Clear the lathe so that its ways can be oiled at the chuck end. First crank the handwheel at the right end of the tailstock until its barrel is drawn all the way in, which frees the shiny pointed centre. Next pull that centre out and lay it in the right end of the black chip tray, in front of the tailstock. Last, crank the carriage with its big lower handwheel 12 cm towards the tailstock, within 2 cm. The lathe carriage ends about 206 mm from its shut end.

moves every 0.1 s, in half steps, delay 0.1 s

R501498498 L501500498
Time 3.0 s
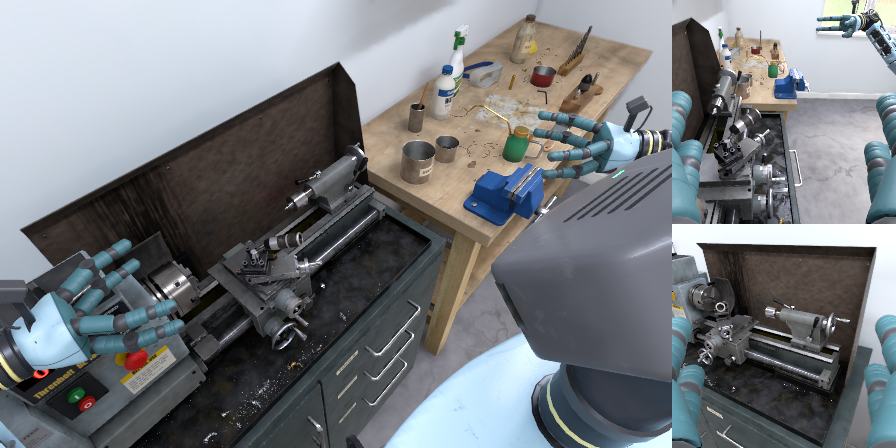C547 R591612401403508521522503598112t519434631i519566631m481566631r481434631e641651326 L438605322574510567567494426112t519566631i519434631m481434631r481566631e441651250

R501500498 L501498498
R501506498e500506500 Le496502503
R502514496e500514500 Le492506503
R502522496e500524500 Le487512504
R502530496e500532500 Le483516507
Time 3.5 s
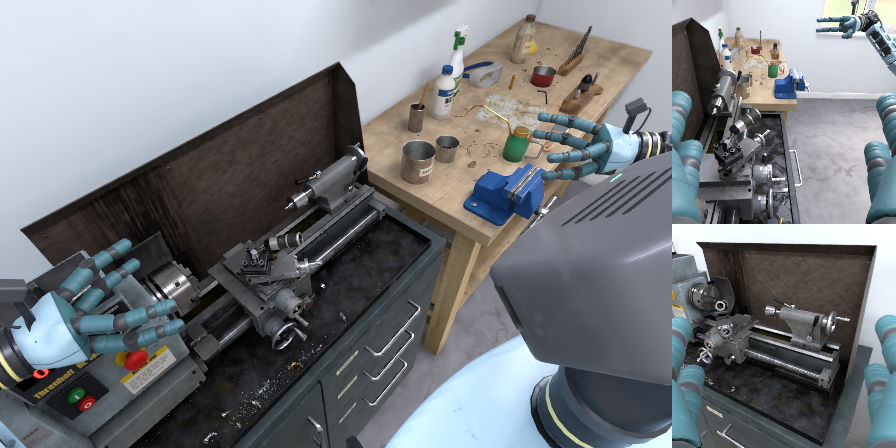C547 R591614401403508521522503598112t519434631i519566631m481566631r481434631e641651326 L438605322574510567567494426112t519566631i519434631m481434631r481566631e441652250

R499538497e500540500 Le480518508
R499544497e500546500 Le478520509
R501550498e500550500 Le475522509
R501552498e500554500 L502496496e473522509
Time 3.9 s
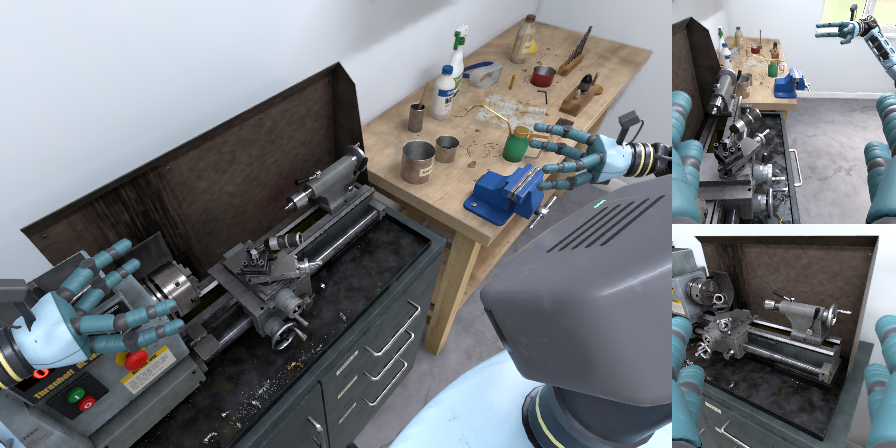C547 R591620401403508521522503598112t519434631i519566631m481566631r481434631e641657326 L438605322574511567567494426112t519566631i519434631m481434631r481566631e438654251

R501554498e500556500 Le473522509
R501556498e500556500 Le473522509
R501556498e500556500 Le475520509
R501554498e500556500 Le476520508
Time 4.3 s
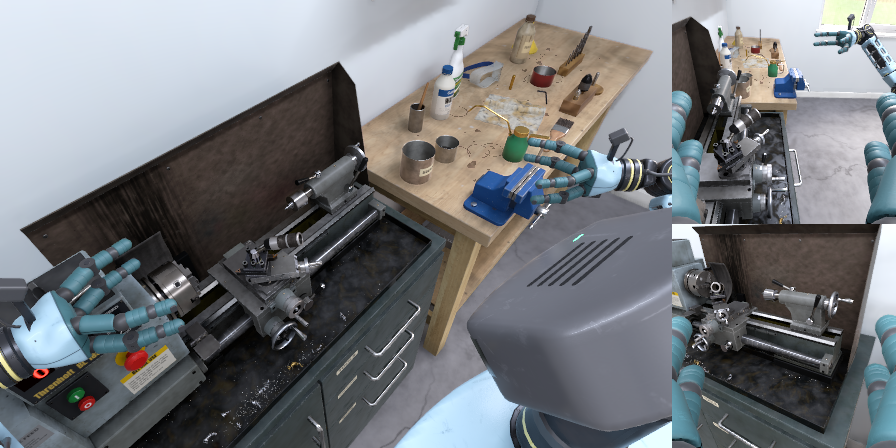C547 R591628401403508521522503598112t519434631i519566631m481566631r481434631e641666326 L438605322574511567567494426112t519566631i519434631m481434631r481566631e434657252

R501550498e501552503 L499500497e478518507
R502544496e501546503 Le481516506
R502536496e502540501 Le484514505
R502528496e500532500 L502500496
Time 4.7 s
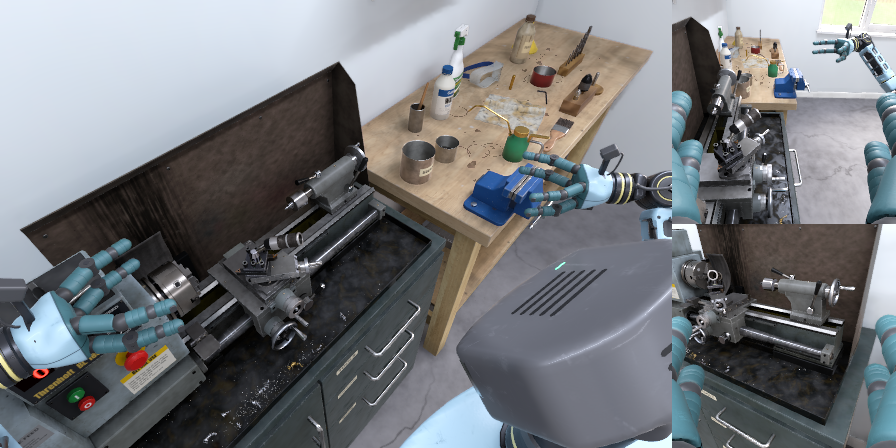C547 R591636401403508521522504598112t519434631i519566631m481566631r481434631e641674326 L438605322574511567567494426112t519566631i519434631m481434631r481566631e430660254

R501520498e500522500
R501512498
hold
hold
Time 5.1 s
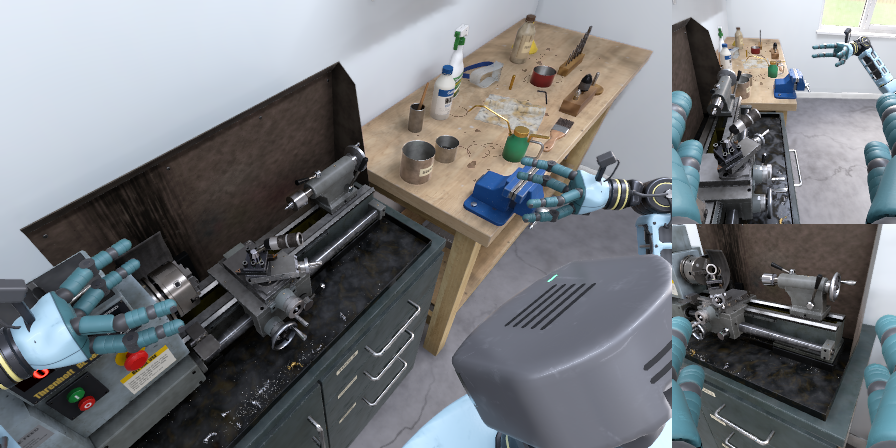C547 R591639401403508521522503598112t519434631i519566631m481566631r481434631e641678326 L438605322574510567567494426112t519566631i519434631m481434631r481566631e429662254

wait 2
Rt500504502i500498501m500498501r500502501
Rt500527508i500491504m500491504r500509504 L501500498
Rt500555508i500471509m500471509r500529509
Rt500576496i500454508m500454508r500546508
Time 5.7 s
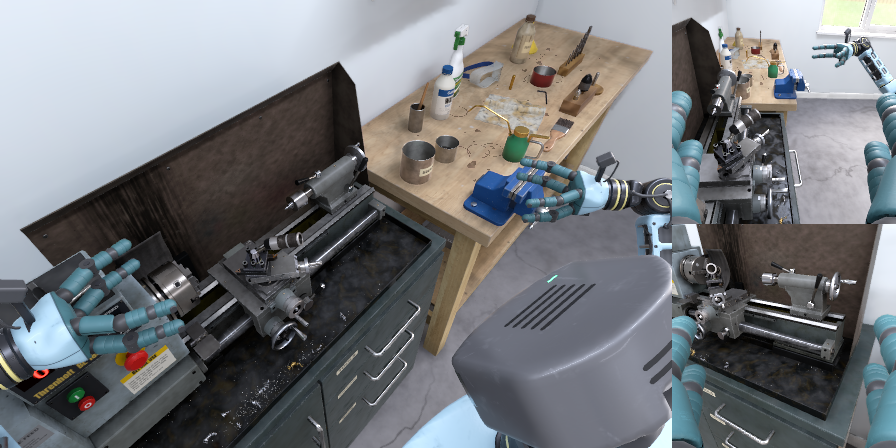C547 R591640401403508521522503598106t519442634i519563632m481563632r481437632e641678326 L438605322574510567567494426112t519566631i519434631m481434631r481566631e429662254

Rt500576478i500456505m500456505r500544505
Rt500550478
Ri500487499m500487499r500513499
Rt499509494i500483498m500493499r500507499
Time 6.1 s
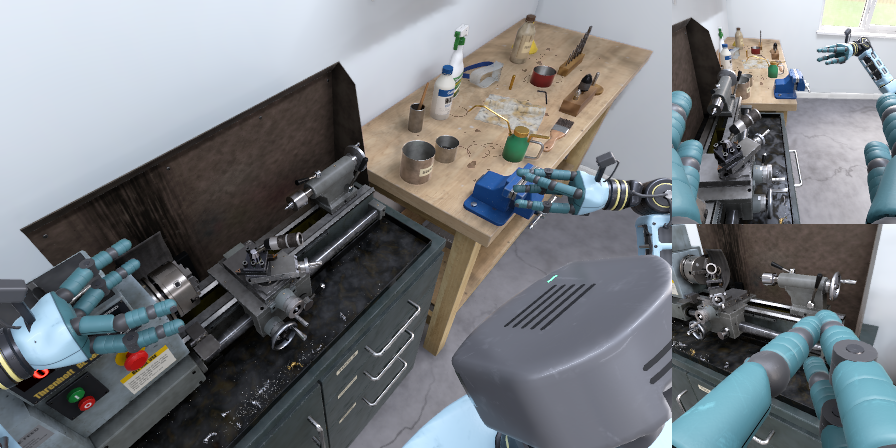C547 R591640401403508521522503598000t519519629i519530641m481519641r481481641e641678326 L438605322574510567567494426112t519566631i519434631m481434631r481566631e429662254

Rt496503496i500480495m500490495r500510495
Rt490493500i500481484m500496484r500504484
Rt486483502i500485471m500501471r500499471
Rt489484502i500489471m500505470r500495470
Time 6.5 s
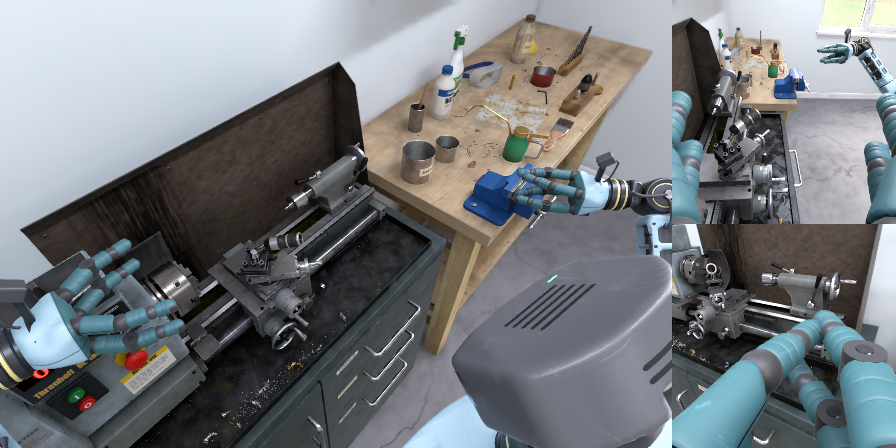C547 R591640401403508521522503598000t515516630i519525639m481508636r481492636e641678326 L438605322574510567567494426112t519566631i519434631m481434631r481566631e429662254

Rt493489501i500495476
Rt496494500i500501489
Rt497499499m500502495r500498495
Rt498499500i500500497
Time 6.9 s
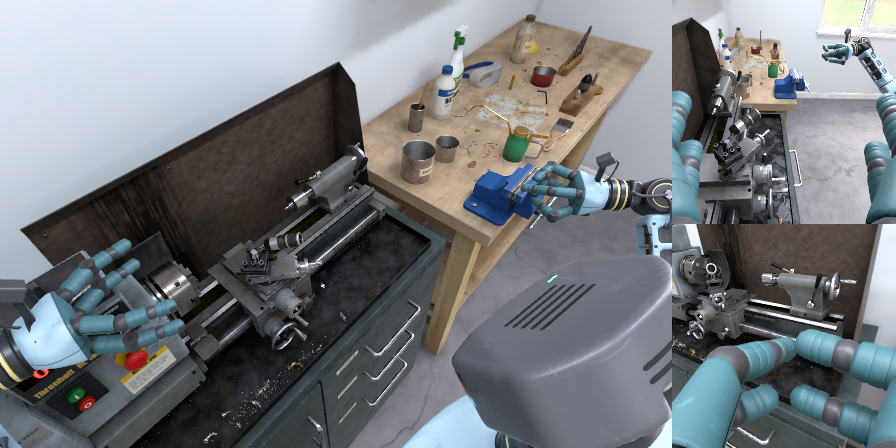C547 R591640401403508521522503598000t503500631i519514610m481512608r481488608e641678326 L438605322574510567567494426112t519566631i519434631m481434631r481566631e429662254

R498500499497500501500i500498497
R494502503495502502500i500498497
R483504511487504504500t499501500
R470508523476506508500t499501501
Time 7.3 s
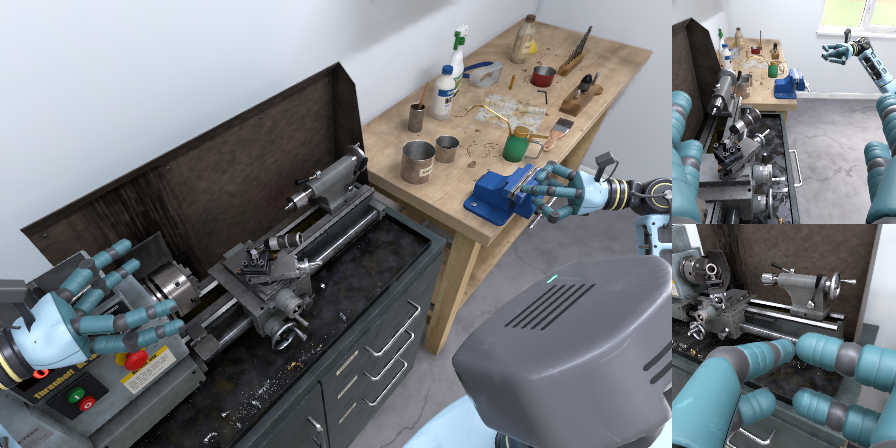C547 R591640401403508521522505598000t502499632i519514607m481513606r481487606e641678326 L438605322574510567567494426112t519566631i519434631m481434631r481566631e429662254

R460510533465508511500i500499499
R452514540459508515500
R448514543453510516500
R447514545453510516500
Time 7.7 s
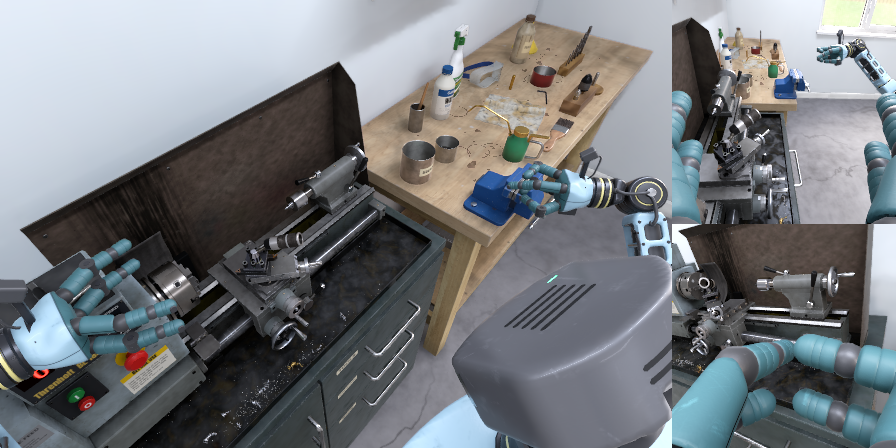C547 R586641406403506523524521595000t501500633i519513606m481513606r481487606e641677327 L438605322574510567567494426112t519566631i519434631m481434631r481566631e429662254

R446514547451512515500
R446516547451512515500
R445516546451512515500
R445516546451512517500
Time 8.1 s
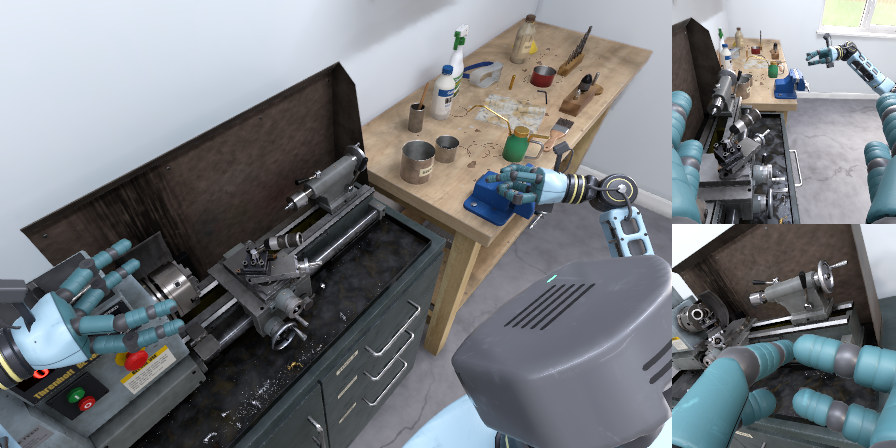C547 R577644413404505527526546585000t501500633i519513606m481513606r481487606e641676331 L438605322574510567568494426112t519566631i519434631m481434631r481566631e429662254

R445516546451512517500
R446514547451512515500
R445514546451512515500
R446514548451512515500
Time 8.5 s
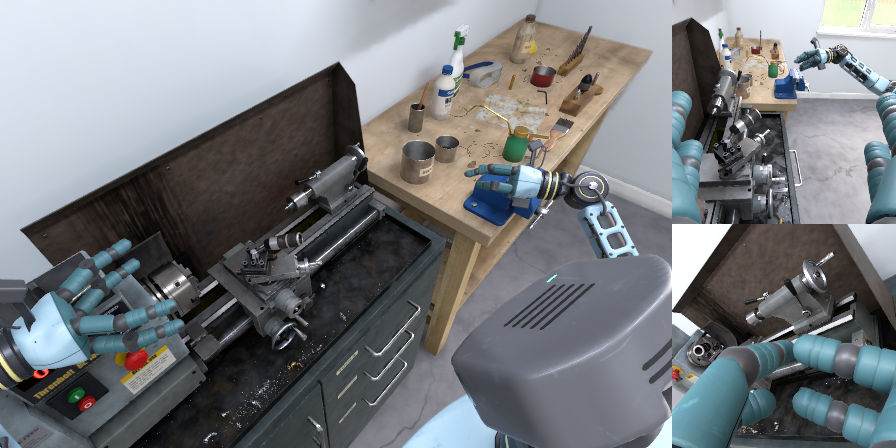C547 R568646420405504531525569568000t501500633i519513606m481513606r481487606e640674336 L438605322574510567568494426112t519566631i519434631m481434631r481566631e429662254

R444514547451512515500
R446516548451512515500
R445514546453512516500
R446514547452512518500
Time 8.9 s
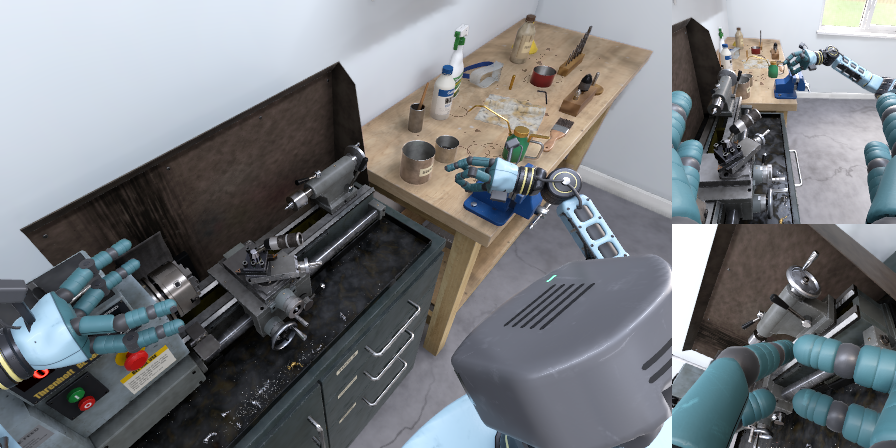C547 R559649428406505535522586546000t501500633i519513606m481513606r481487606e638671342 L438605322574510567568494426112t519566631i519434631m481434631r481566631e429662254

R446514547451512517500
R445514546451512515500
R445514546451512515500
R445514546451512515500
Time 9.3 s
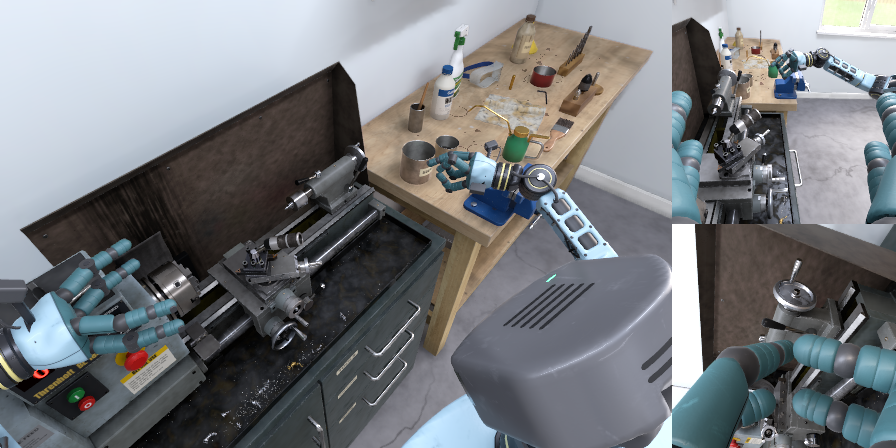C547 R551651436408507539516596521000t501500633i519513606m481513606r481487606e634669349 L438605322574510567568494426112t519566631i519434631m481434631r481566631e429662254

R446514547451512515500
R446514548451510515500
R446512547451510515500
R447512545453510516500
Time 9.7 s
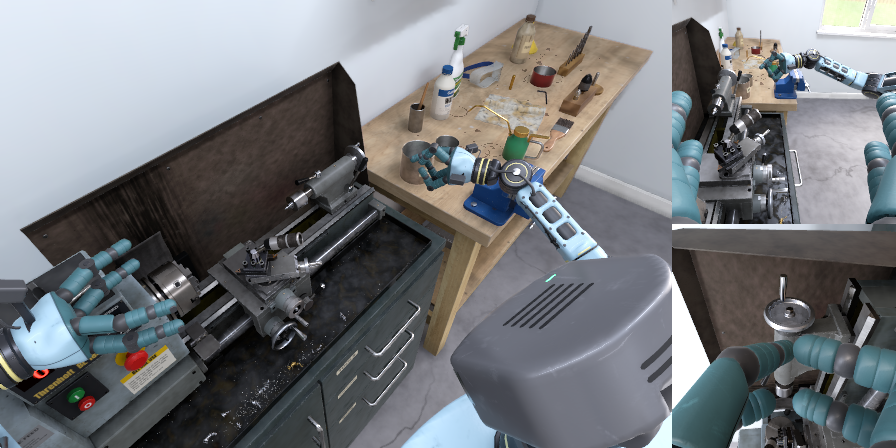C547 R542654444410510542508600495000t501500633i519513606m481513606r481487606e627667355 L438605322574510567568494426112t519566631i519434631m481434631r481566631e429662254

R453510539459510515500
R462508530468508510500
R476504519478506507500
R488502510487504502500
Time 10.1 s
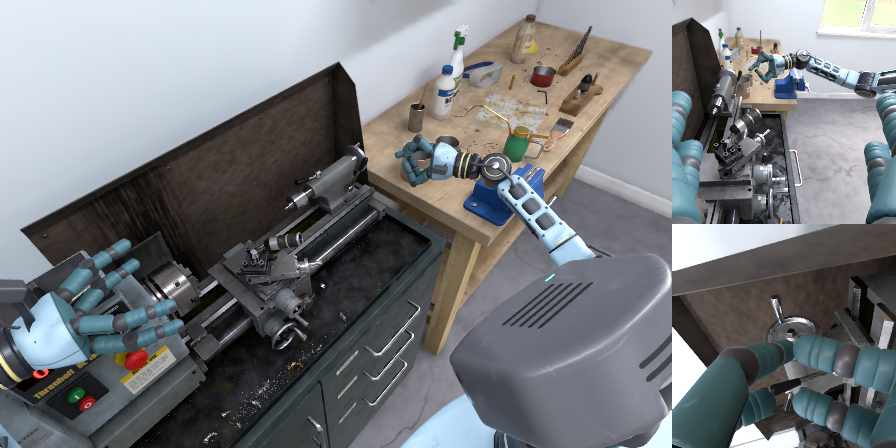C547 R534656450411512543500596472000t501500633i519513606m481513606r481487606e620665361 L438605322574510567568494426112t519566631i519434631m481434631r481566631e429662254

hold
hold
R501498498
hold
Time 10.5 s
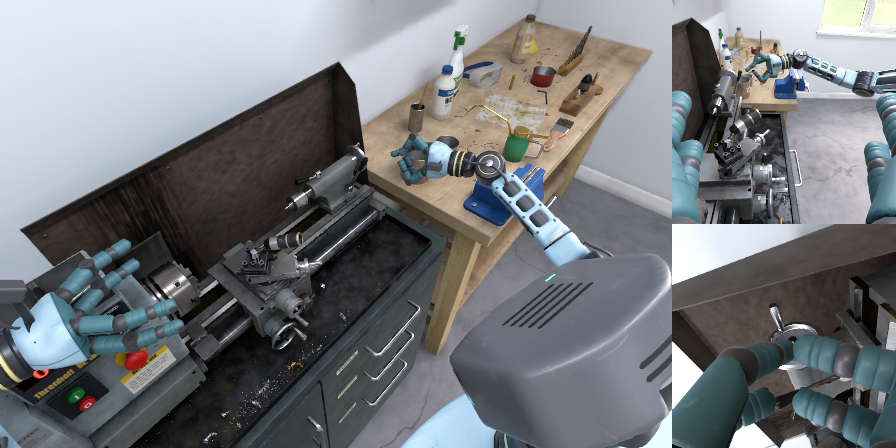C547 R532656452411514544498594467000t501500633i519513606m481513606r481487606e618664362 L438605322574510567567494426112t519566631i519434631m481434631r481566631e429662254

hold
R489506503
R478514509
R460524515
R446532522
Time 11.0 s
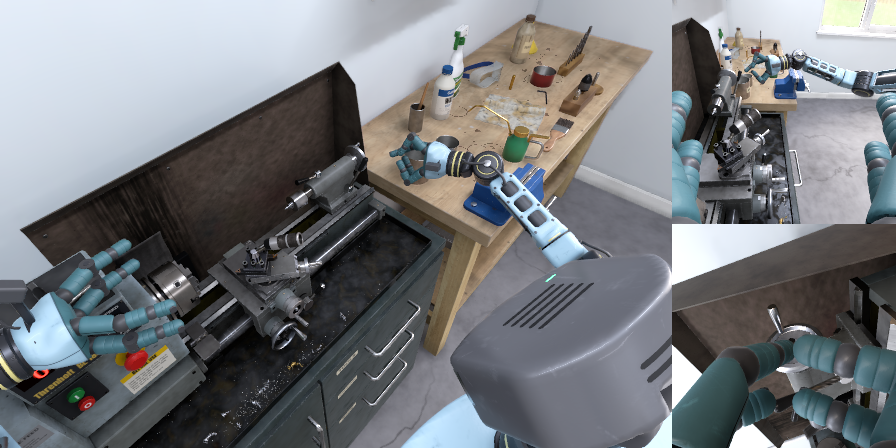C547 R531657452411514544498594467000t501500633i519513606m481513606r481487606e617664362 L438605322574510567567494426112t519566631i519434631m481434631r481566631e429662254

R438536524
R434538527
R434534527
R436528528
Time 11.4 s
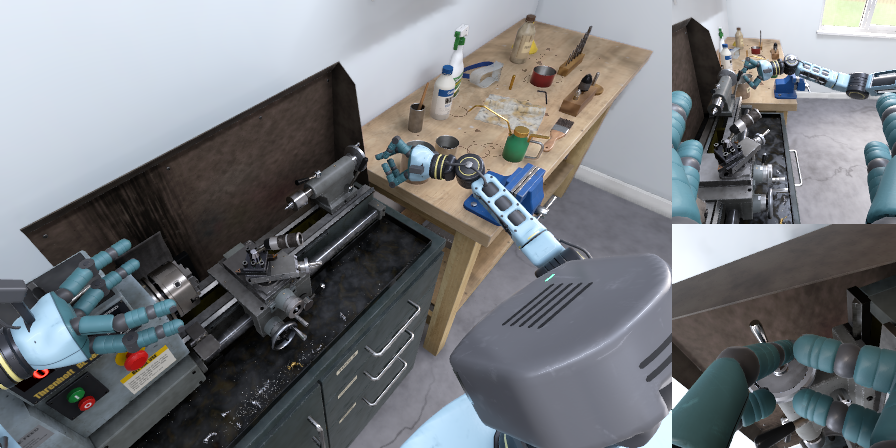C547 R522662456411514544498594467000t501500633i519513606m481513606r481487606e607665365 L438605322574510567568494426112t519566631i519434631m481434631r481566631e429662254

R441514528500502500500
R445500528
R453492525
R461486523
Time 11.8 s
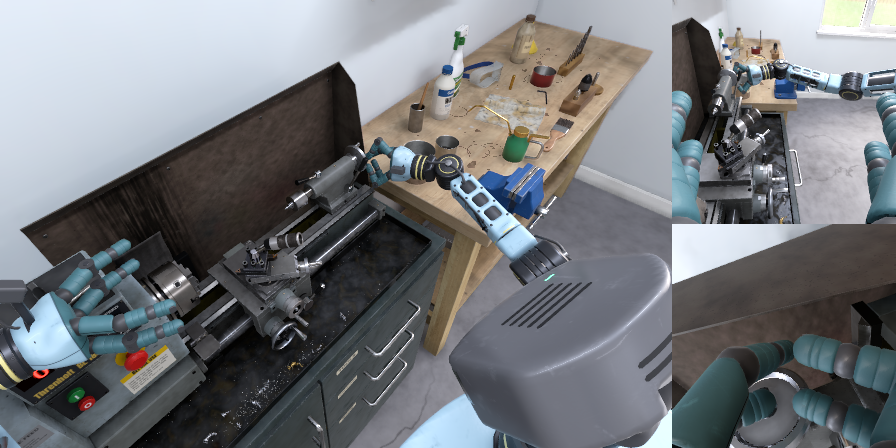C547 R512666461411514544498594467000t501500633i519513606m481513606r481487606e594662367 L438605322574510567568494426112t519566631i519434631m481434631r481566631e429662254

R470470518
R479450514
R496438503
R515432488
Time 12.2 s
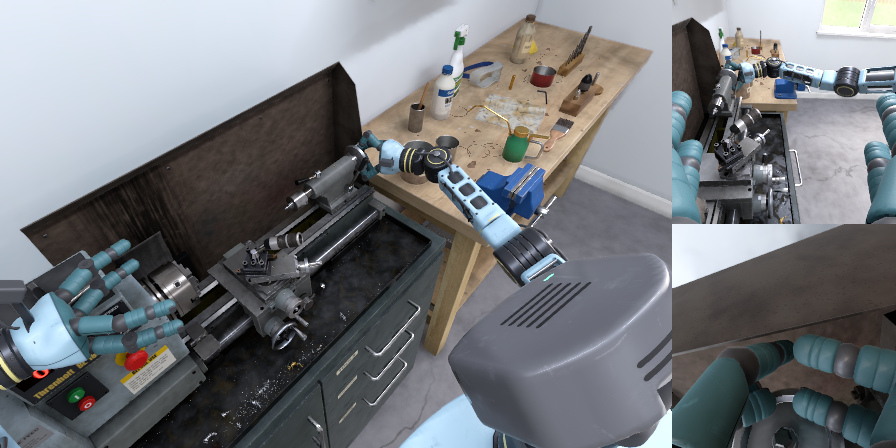C547 R506662465411514544498594467000t501500633i519513606m481513606r481489604e586655370 L438605322574510567568494426112t519566631i519434631m481434631r481566631e429662254

R534436468r500496505
R550444452r500492505
R567474431t500498500r500495504
R576502420
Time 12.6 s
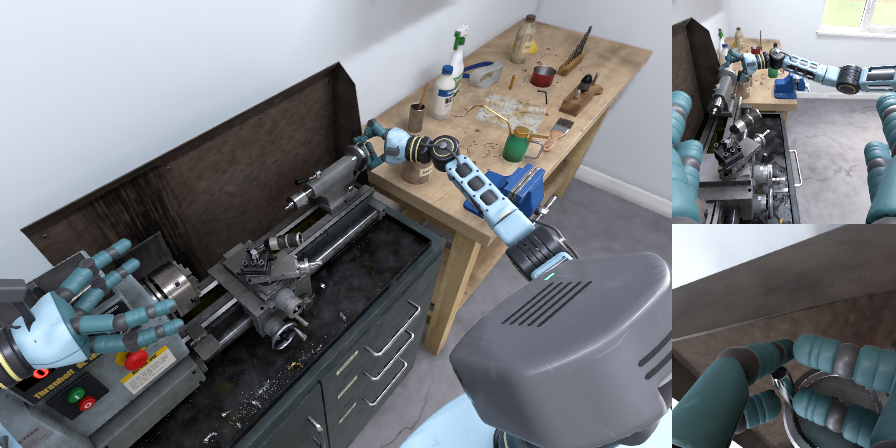C547 R510653462412514545498594467000t501501633i519513606m481513606r481489604e595656370 L438605322574510567567494426112t519566631i519434631m481434631r481566631e429662254

R564534434r500499501
R540562458t500502499
R508578489
R485578512t500503498
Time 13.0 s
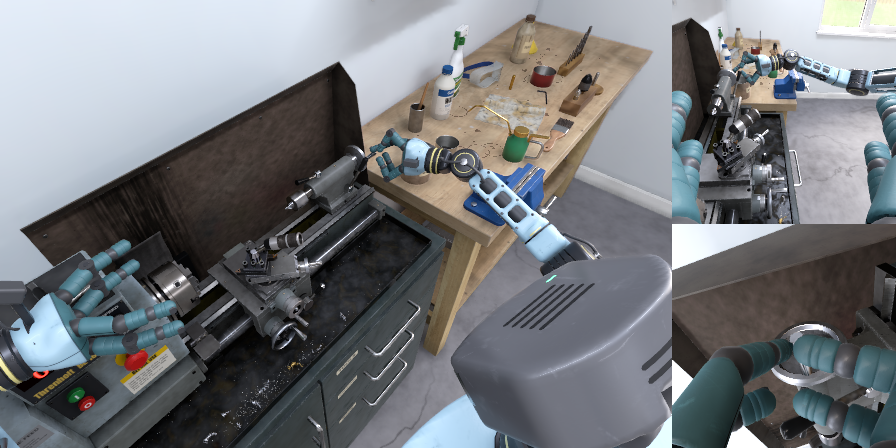C547 R520656452412514545498594467000t501498633i519513606m481513606r481487606e611663365 L438605321574510567567494426112t519566631i519434631m481434631r481566631e429662254

R466560530
R454536541t500502499
R441516553t500503499
R433496560t499501500
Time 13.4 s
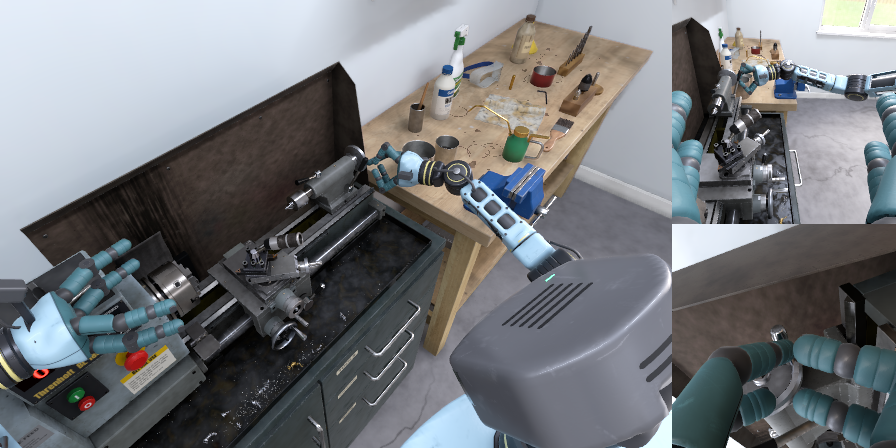C547 R516666456411514544498594467000t502501631i519513606m481513606r481487606e603665365 L438605322574510567567494426112t519566631i519434631m481434631r481566631e429662254

R439472552
R453448534
R480432512t499498501
R504426493t499497501r500499500
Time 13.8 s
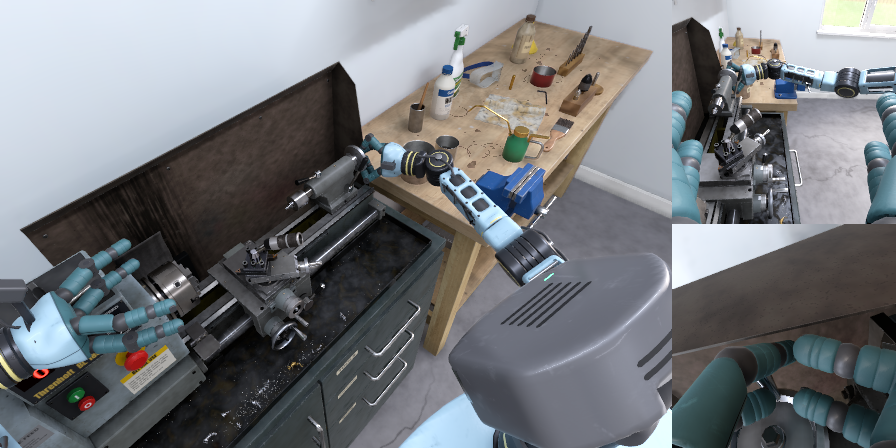C547 R507664465411513544498594467000t501503631i519513606m481513606r481488605e587656370 L438605322574510567568494427112t519566631i519434631m481434631r481566631e429662254

R524432476
R541442460t500497501r500496503
R557462442e601542483
R569484428r500497504e611546472
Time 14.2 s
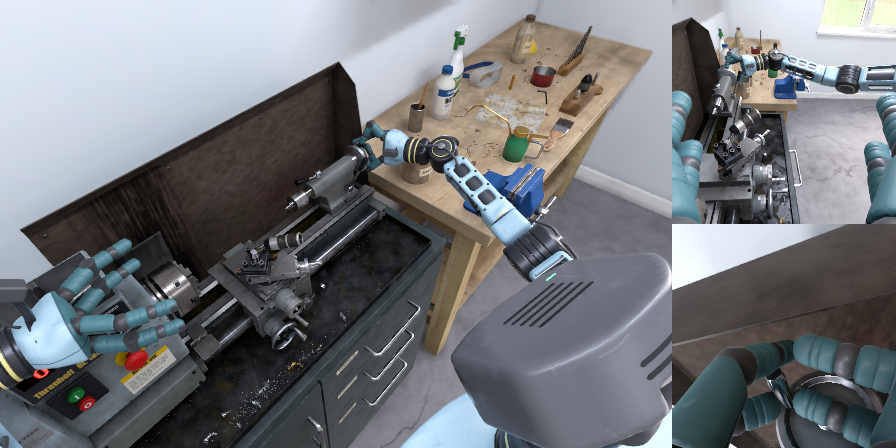C547 R509654463412514545498594467000t501501632i519513606m481513606r481489603e593655370 L438605322574510567567494426112t519566631i519434631m481434631r481566631e429662254

R559496438r500499502
Rr500500501
R516500481
Rt500501499
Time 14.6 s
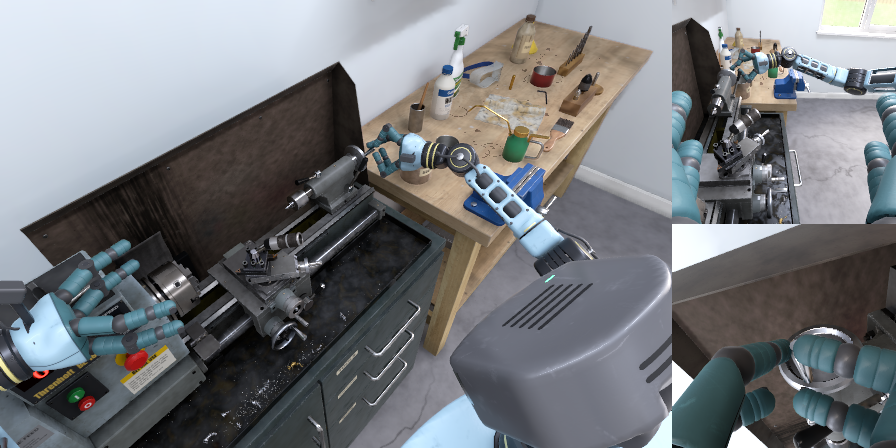C547 R518652454412514545498594467000t501499633i519513606m481513606r481487606e608661367 L438605321574510567567494426112t519566631i519434631m481434631r481566631e429662254

Rt500502499
R502500496
hold
Rt499502499
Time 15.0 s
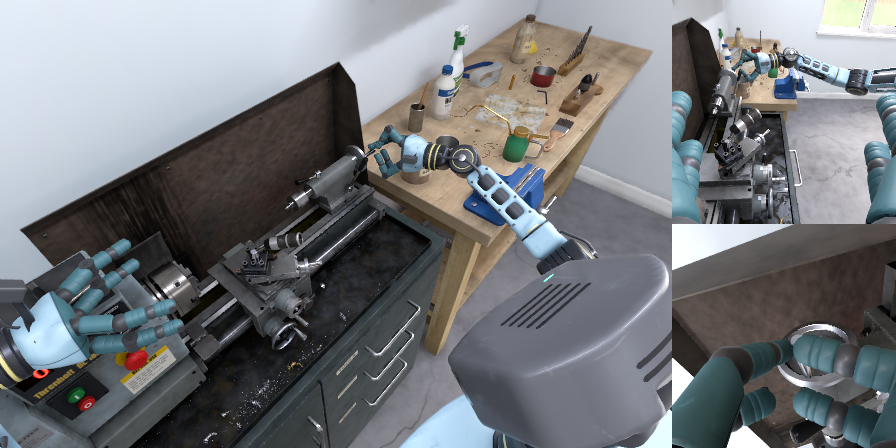C547 R518652454412514544498594467000t501499633i519513606m481513606r481487606e609661366 L438605322574510567567494426112t519566631i519434631m481434631r481566631e429662254

hold
Rt500502499
hold
hold
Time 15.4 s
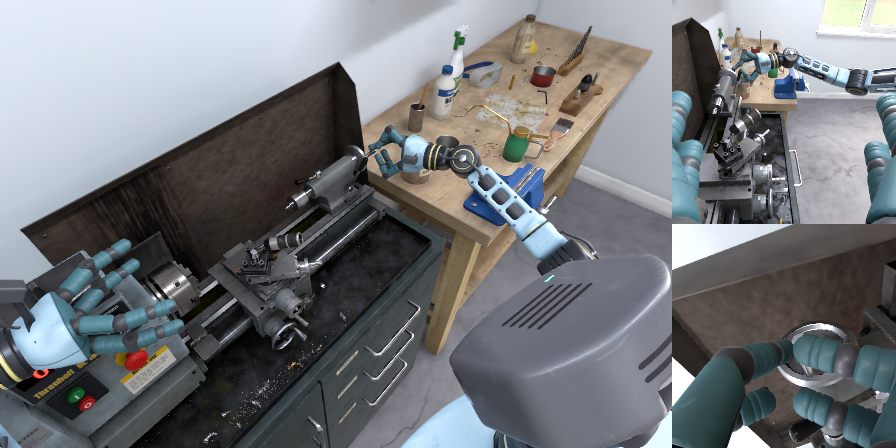C547 R518653454411514544498594467000t501500632i519513606m481513606r481487606e609661366 L438605322574510567567494426112t519566631i519434631m481434631r481566631e429662254

Rt499502499
hold
R509514491
R518538482t499501500
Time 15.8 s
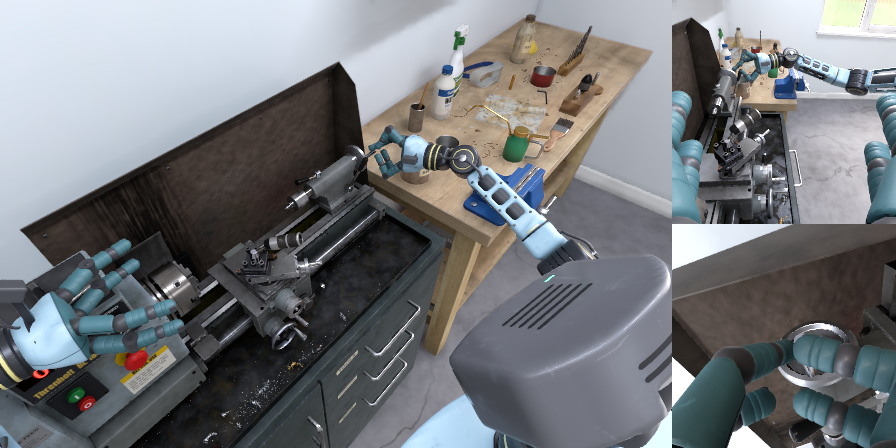C547 R518653454411514544498594467000t501501632i519513606m481513606r481487606e609661366 L438605322574510567567494426112t519566631i519434631m481434631r481566631e429662254

R516560486
R503574499
R484568519t500500499
R465554533t500499500
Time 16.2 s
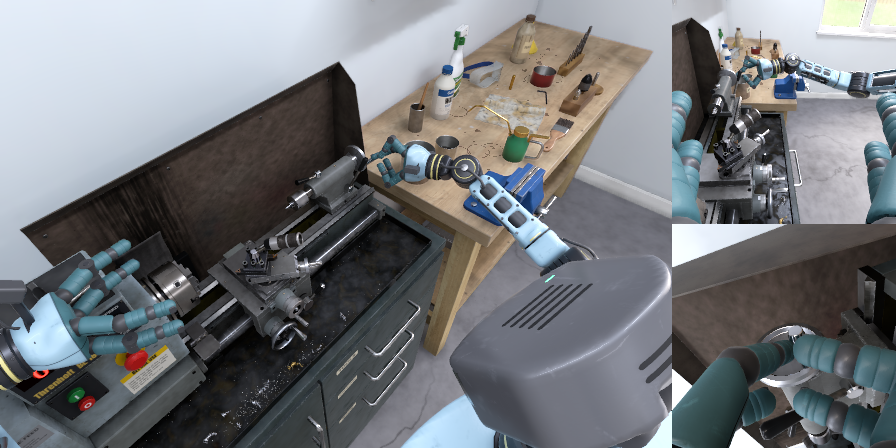C547 R520660452411514544498594467000t501501633i519513606m481513606r481487606e610665364 L438605321574510567567494426112t519566631i519434631m481434631r481566631e429662254

R447532549
R433516564t500501499
R431488559
R440460546
